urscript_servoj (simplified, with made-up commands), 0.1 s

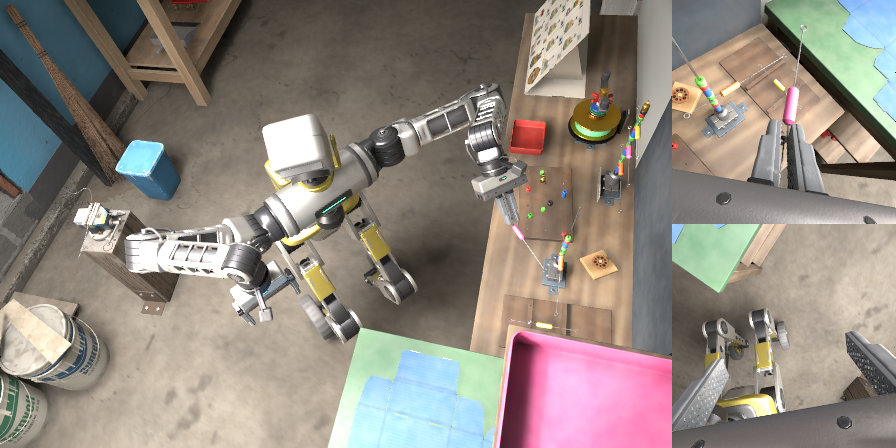R joints -3 131 40 107 -39 103 -141, 298 -272 353, 0 0 -100, 0 -100 0, 110. L joints 103 77 -66 120 -91 85 33, 440 302 294, 65 -13 -75, -20 -98 0, 8. Torso joints 262. Base. Camera 863 -241 1388, -52 16 -84, 55 82 -19
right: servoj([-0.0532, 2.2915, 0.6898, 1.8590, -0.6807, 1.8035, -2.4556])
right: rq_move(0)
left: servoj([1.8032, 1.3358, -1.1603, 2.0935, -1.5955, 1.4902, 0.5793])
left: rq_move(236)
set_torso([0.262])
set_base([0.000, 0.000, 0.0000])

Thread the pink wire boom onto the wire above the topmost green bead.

right: servoj([-0.0534, 2.2889, 0.6883, 1.8650, -0.6830, 1.7996, -2.4537])
left: servoj([1.8399, 1.3289, -1.1254, 1.8783, -1.4794, 1.5114, 0.2816])
left: rq_move(242)
set_torso([0.264])
set_base([0.000, 0.000, -0.0002])
